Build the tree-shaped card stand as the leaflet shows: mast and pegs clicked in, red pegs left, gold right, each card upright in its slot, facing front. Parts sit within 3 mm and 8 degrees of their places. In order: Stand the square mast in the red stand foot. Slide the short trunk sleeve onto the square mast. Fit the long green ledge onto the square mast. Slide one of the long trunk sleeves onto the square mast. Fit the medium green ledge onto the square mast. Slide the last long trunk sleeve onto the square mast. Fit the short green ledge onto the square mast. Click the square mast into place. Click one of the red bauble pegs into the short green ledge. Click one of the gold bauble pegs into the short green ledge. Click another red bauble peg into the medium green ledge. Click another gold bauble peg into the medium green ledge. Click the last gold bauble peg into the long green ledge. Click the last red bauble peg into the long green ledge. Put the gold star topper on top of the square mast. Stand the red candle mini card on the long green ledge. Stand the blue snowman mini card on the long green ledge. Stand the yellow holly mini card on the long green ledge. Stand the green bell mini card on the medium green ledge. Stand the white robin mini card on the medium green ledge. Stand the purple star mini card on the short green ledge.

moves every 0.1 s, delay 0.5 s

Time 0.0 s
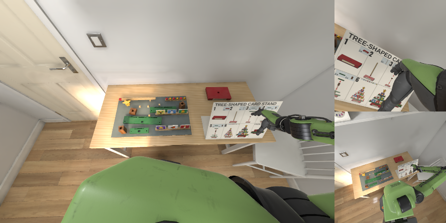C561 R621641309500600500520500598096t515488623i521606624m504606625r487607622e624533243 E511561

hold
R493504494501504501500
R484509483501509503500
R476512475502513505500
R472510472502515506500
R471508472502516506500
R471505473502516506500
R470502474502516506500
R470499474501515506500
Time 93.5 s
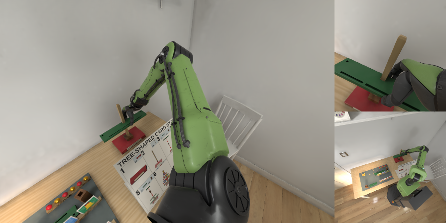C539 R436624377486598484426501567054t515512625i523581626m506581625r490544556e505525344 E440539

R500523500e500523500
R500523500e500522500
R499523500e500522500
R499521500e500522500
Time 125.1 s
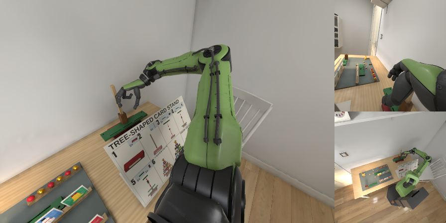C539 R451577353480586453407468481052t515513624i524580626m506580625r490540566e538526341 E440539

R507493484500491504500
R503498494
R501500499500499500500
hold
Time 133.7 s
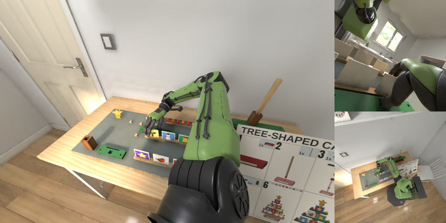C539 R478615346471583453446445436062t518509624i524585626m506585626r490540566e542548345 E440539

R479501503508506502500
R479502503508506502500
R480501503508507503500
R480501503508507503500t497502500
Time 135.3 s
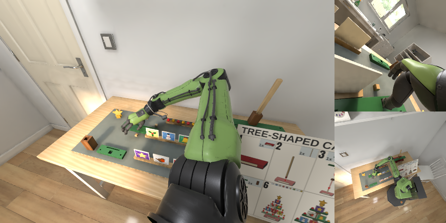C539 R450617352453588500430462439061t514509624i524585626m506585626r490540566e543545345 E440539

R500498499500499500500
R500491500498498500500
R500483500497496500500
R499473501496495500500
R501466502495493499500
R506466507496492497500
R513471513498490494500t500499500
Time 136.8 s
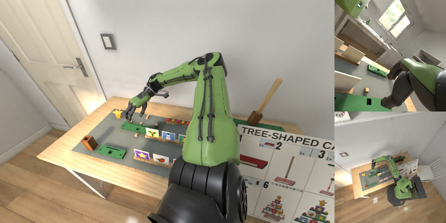C539 R459598361468594486442469425062t515508624i524585626m506585626r490540566e531529344 E440539

R504492506501492493500
R501497502
hold
R500500500500500500500
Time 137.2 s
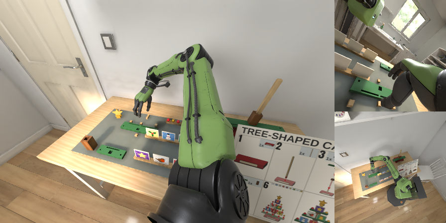C539 R467596369487598486453482414062t515508624i524585626m506585626r490540566e517526345 E440539

B500500501
B500500511
B500500528
R499500499 B500500543
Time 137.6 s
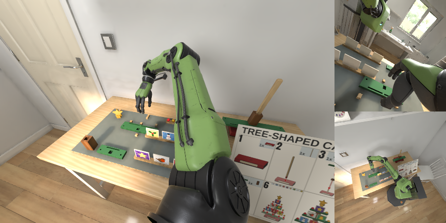C539 R469593372496599487460486409062t515508624i524585626m506585626r490540566e511526344 E440539

B500500547
R498500499 B500500538
R500500500 B500500521
hold
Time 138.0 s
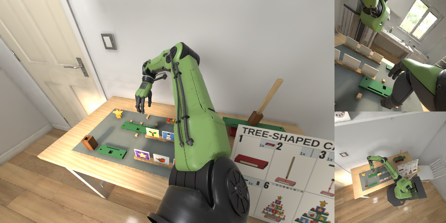C539 R469593372496599487460486409062t515508624i524585626m506585626r490540566e509526344 E440539

R502500501
hold
hold
hold
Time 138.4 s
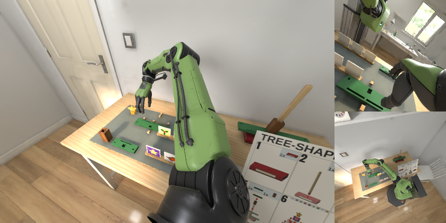C539 R469593371496599487460486409062t515508624i524585626m506585626r490540566e511525344 E440539

R499516500501500498500
R499532500502500497500
R499541500503500497500
R500540499504501498500
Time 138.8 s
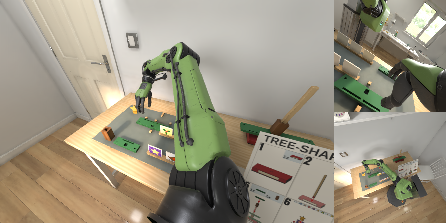C539 R469593372496599487460486409062t515508624i524585626m506585626r490540566e511526344 E440539

R500534498504500499500
R500527499504500500500
R499522499504500501500
R499518499503500501500
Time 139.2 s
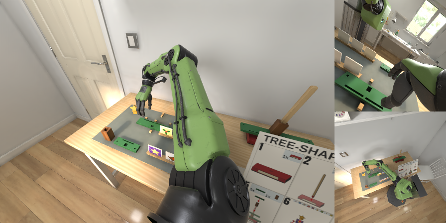C539 R469602372499599489460489409062t515508624i524585626m506585626r490540566e508529346 E440539

R500513500503500501500
R500509500
R500505499501500500500
hold
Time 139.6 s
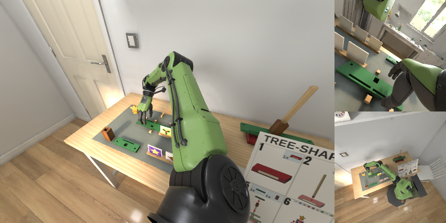C539 R469616371500600495459495409062t515508624i524585626m506585626r490540566e507533347 E440539

R500501500
Rt499501500
hold
hold
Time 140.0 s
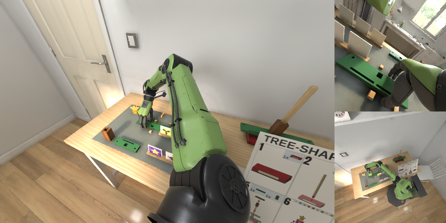C539 R469622371499600498459498409062t515508624i524585626m506585626r490540566e507534347 E440539

Rt499505500i500496500m500495500
hold
Ri500496500m500495500
Rt499505500i500495500m500495500
Ri500495500m500495500
Rt499500500i500495500m500494500
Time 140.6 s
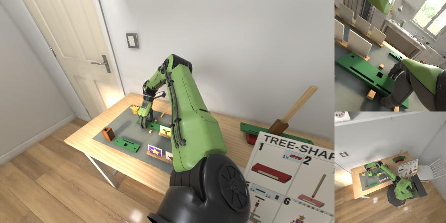C539 R469622372500600499459499409061t516509624i524584626m506585626r490540566e507534347 E440539

Ri500500499m500494500
Ri500501500m500494500
Rm500494500
Rm500494499
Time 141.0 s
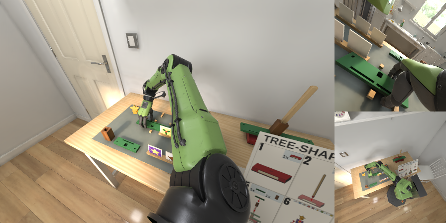C539 R469622372500600499459499409054t516510624i524579626m506579626r490540566e507534347 E440539

Rt500511499i499495499m500495498r500500499
Rt501523497i499489498m500491496r500500497
Rt502532494i499486497m499487495
Rt502529495r500500497
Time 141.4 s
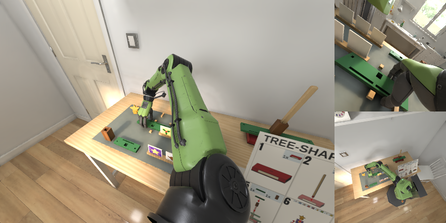C539 R469622371499600498459498409053t516509624i524578626m506575626r490540566e507534347 E440539

Rt502530494i499487498m499484495r500500497
Rm500483495
Rr500500497
Rr500501497
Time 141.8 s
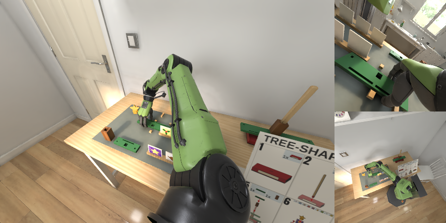C539 R469622372499600499459499409045t516513624i523573625m506573625r490540563e507534347 E440539

hold
R501498499
R501493499498500500500r500501498
R501485500497500500500
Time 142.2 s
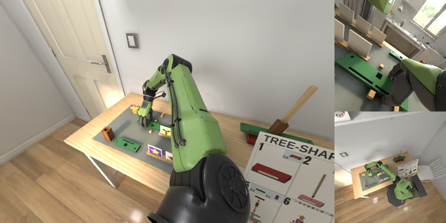C539 R469622372500600499459499409044t516513624i524572625m507572625r490540560e507534347 E440539

R500477500496500500500
R500469501496500501500
R500460501495500501500
R500456503496502503500
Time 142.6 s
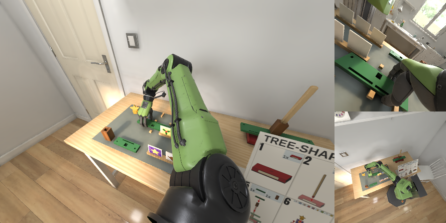C539 R469621371500600497459497409044t516513624i524572625m507572625r490542558e507534347 E440539

R499459506499504507500
R498467509502506511500
R496477511504508513500
R495484511505509515500
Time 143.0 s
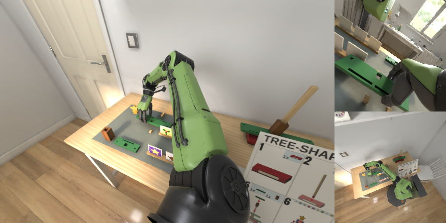C539 R469608372498600491459491409044t516513624i524572625m507572625r490542556e509530346 E440539

R494488511505509515500
R493490510505509515500
R492490509504509515500
R491490509504509515500
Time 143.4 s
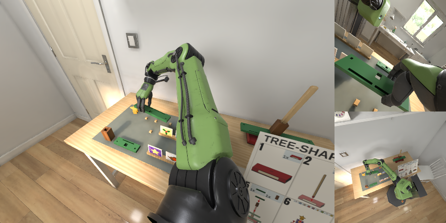C539 R467593376483598494453487413044t516513624i524572625m507572625r490542556e518526345 E440539

R490491509504508515500
R490493508504508516500
R490494507504508516500
R489497506503508516500
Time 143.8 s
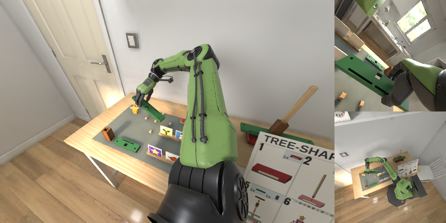C539 R463588380461592505445481418044t516513624i524572625m507572625r490542556e530528344 E440539

R489500506503508516500
R489503506504508516500
R489505505504507516500
R488506504504508516500
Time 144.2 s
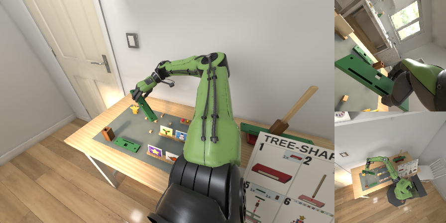C539 R458585385443580516441473424044t516513624i524572625m507572625r490542556e540534343 E440539

R486506503504508516500
R484503502504509516500
R482497502503509516500
R485495501502507512500
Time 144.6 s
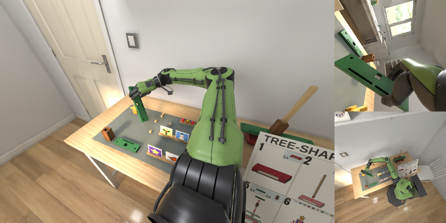C539 R453585387428564527440462429044t516513624i524572625m507572625r490542556e548547343 E440539

hold
hold
R500499499
hold
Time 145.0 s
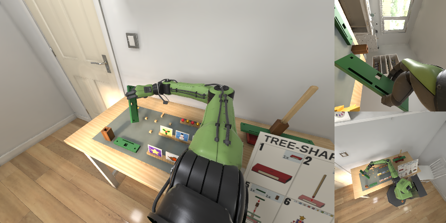C539 R445585389419544540441452435044t516513624i524572625m507572625r490542556e552564341 E440539

hold
R500497500e500498500
R500493500e500494499
R500489499e500490500
R500486499e500487500
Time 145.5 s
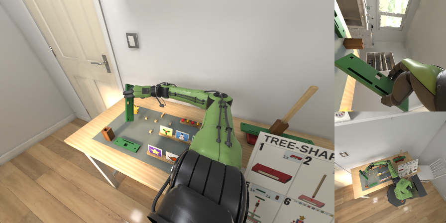C539 R444585389419539543442450436044t516513624i524572625m507572625r490542556e552567341 E440539

R500484499e500485500
R500481500e500482500
R500477500e500480500
R500476499e500479500
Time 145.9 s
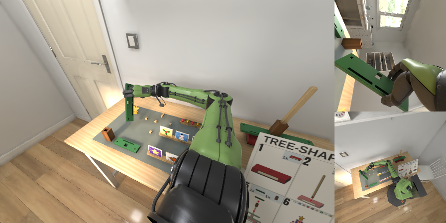C539 R444584389419539543442449436044t516513624i524572625m507572625r490542556e552567341 E440539

R500476499e500478500
R500477499e500479500
R501478499e500479500
R501477499e500479500
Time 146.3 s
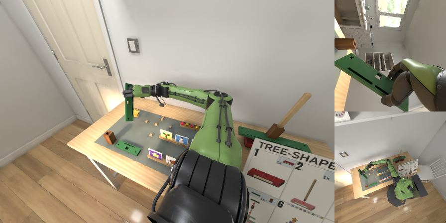C539 R444583389419539543442449436044t516513624i524572625m507572625r490542556e552566341 E440539

R500478500e500479500
R500478500e500480500
R500478499e500480500
R500478499e500479500
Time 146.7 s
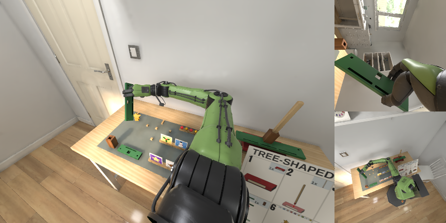C539 R444583389418539542442449436044t516513624i524572625m507572625r490542556e552566341 E440539

R500477499e500479500
R500477499e500479500
R500476499e500478500
R501476500e500478500
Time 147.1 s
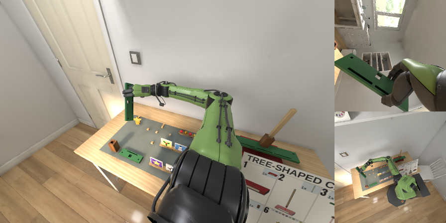C539 R444583389419539543442449436044t516513624i524572625m507572625r490542556e552566341 E440539

R501476500e500478500
R500477499e500479500
R500478499e500479500
R500477499e500479500
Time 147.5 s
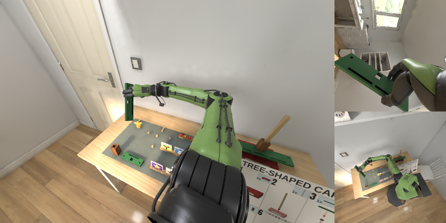C539 R443583389419539543442449436044t516513624i524572625m507572625r490542556e552566341 E440539

R500476499e500478500
R500476499e500478500
R501476499e500478500
R501476500e500478500
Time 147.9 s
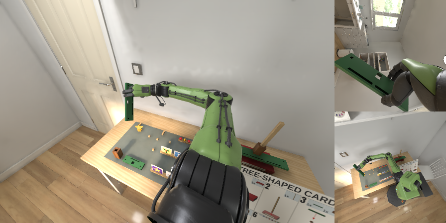C539 R444583389419539543442449436044t516513624i524572625m507572625r490542556e552566341 E440539

R500477500e500479500
R500479499e500480500
R500478499e500479500
R500477499e500479500
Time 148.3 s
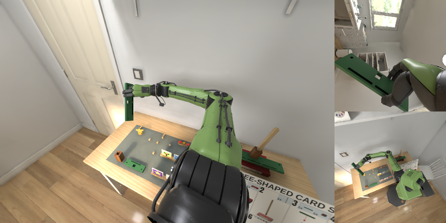C539 R444583389418539542442449436044t516513624i524572625m507572625r490542556e552566341 E440539

R500476499e500478500
R500477499e500479500
R500476499e500478500
R500476499e500478500
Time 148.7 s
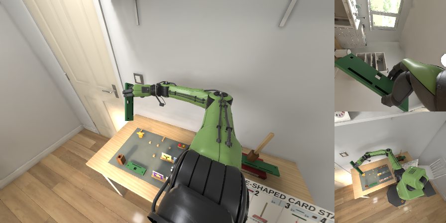C539 R444583389419540543442449436044t516513624i524572625m507572625r490542556e552566341 E440539

R501477499e500478500
R501477500e500479500
R500478500e500479500
R500479499e500480500
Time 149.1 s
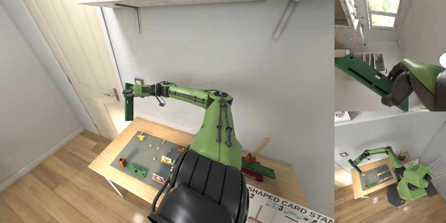C539 R443583389419539543442449436044t516513624i524572625m507572625r490542556e552566341 E440539

R500482499e500482499
R500485499e500485499
R500488500e501488499
R500491500e500492500
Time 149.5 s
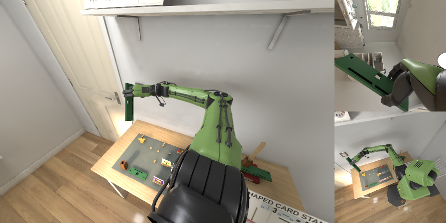C539 R444583390419539543442449436044t516513624i524572625m507572625r490542556e552566341 E440539

R500495500e500496500
Re500498499
hold
hold
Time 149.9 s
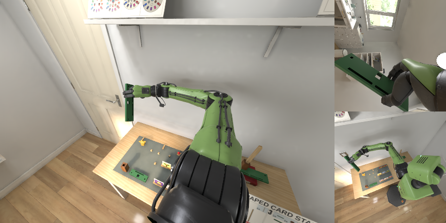C539 R444584389419539543442450436044t516513624i524572625m507572625r490542556e552567341 E440539

hold
B499500499
B497500492
B494500481
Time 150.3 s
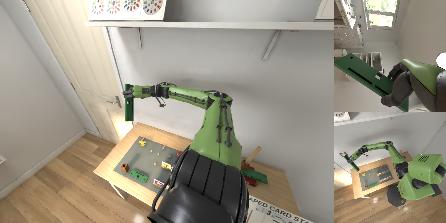C539 R444584389419540543442450436044t516513624i524572625m507572625r490542556e552567341 E440539

B491500470
R503498499 B488500460
B485501451
R502499500 B483501443
B481501437
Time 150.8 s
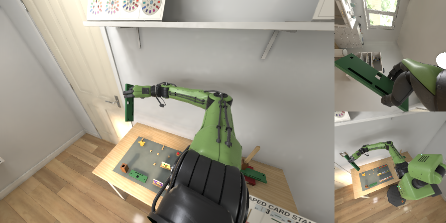C539 R444585389419540543442450436044t516513624i524572625m507572625r490542556e553567341 E440539

B479501430
R501499499 B477502425
Rt503531493i499488497m498485495r500501499 B476502422
B475502421
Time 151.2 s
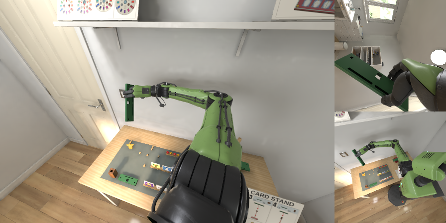C539 R444584390419540543442450436044t516513624i524572625m507572625r490542556e552567341 E440539

B475502421
B476502421
B477502423
B477502427
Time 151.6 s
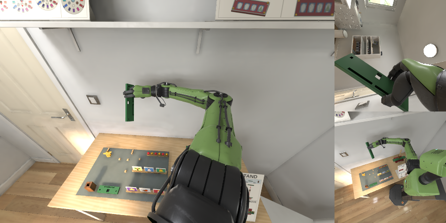C539 R444585390419540543442449436044t516513624i524572625m507572625r490542556e552567341 E440539

B479502433
R499499499t501530494i499487497m500485495 B481501439
B483501446
B486501454
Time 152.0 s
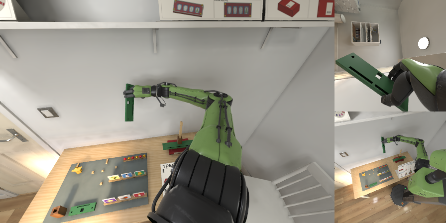C539 R444584390419539543442449436044t517513624i524573625m506572625r490543555e551567341 E440539

B489501463
R498500499 B492501474
R497500499 B495501484
R497500499 B498501492
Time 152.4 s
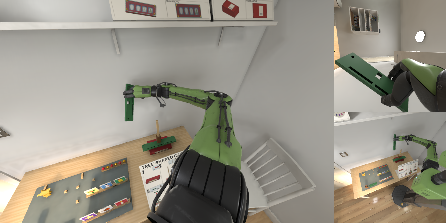C539 R444584390419539543442449436044t517513624i524573625m506572625r490543555e551567341 E440539

R497500499 B499501490
B497501478
R501499500t500530493 B495501463
R505498500 B493501450
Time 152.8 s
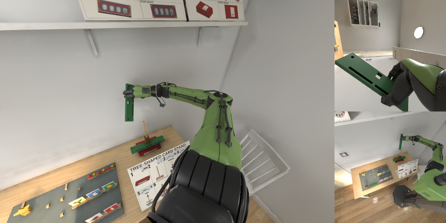C539 R444584390419539543442449436044t517513624i524573625m506572625r490543555e551567341 E440539

B491501440
B490501434
R500499499 B490501430
B490501428
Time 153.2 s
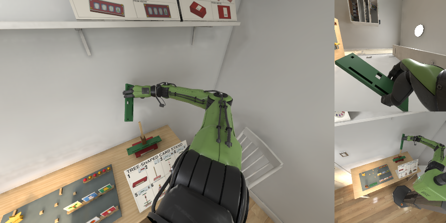C539 R444585389419540543442450436044t516513624i524573625m506572625r490543555e553567341 E440539

B490501429
B491501435
B492501443
B494501453
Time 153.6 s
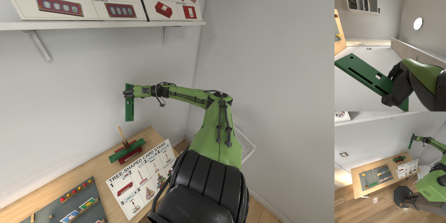C539 R444584390419539543442449436044t515513624i524573625m506572625r490543555e551567341 E440539

B496501466
R497500499 B498501480
hold
R497500499
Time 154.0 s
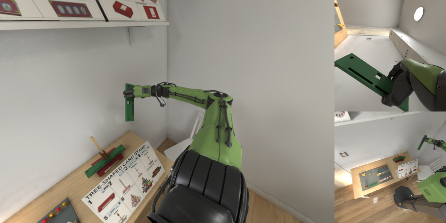C539 R444584390419539543442449436044t515513624i524573625m506572625r490543555e551567341 E440539

R498500499
hold
hold
R499504510499507503500 B500500500
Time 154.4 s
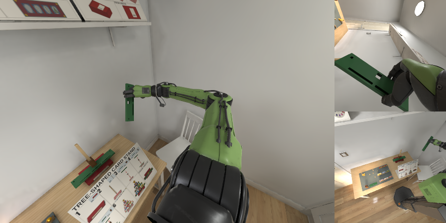C539 R444584390419539543442449436044t515513624i524573625m506572625r490543555e551567341 E440539

R497509521498514507500
R493518520496517508500
R489526513495517507500
R485533503493516506500
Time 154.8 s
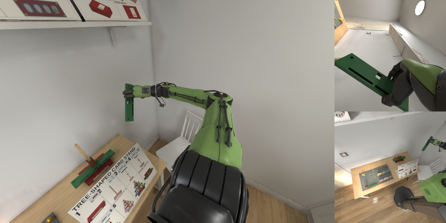C539 R444584389419540543442450436044t515513624i524573625m506572625r490543555e552567341 E440539

R481538494492516505500
R477540485491516503500
R475539479490515501500
R474534475489514500500
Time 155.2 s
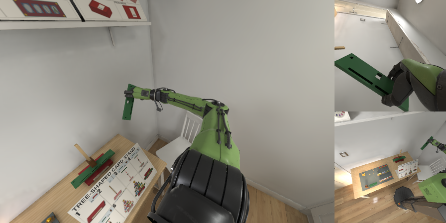C539 R441592397426535558435440453044t515513624i524573625m506572626r490543555e550582338 E440539

R473529473488513499500
R473523474488512498500
R473517477487511497500
R472510482487511496500
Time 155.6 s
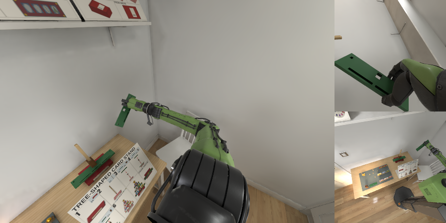C539 R433609393440540569430432478044t515513624i524572625m506572626r490543555e542604329 E440539

R470506486486510496500
R468503490485509495500
R467501493484508494500
R465500495484506494500
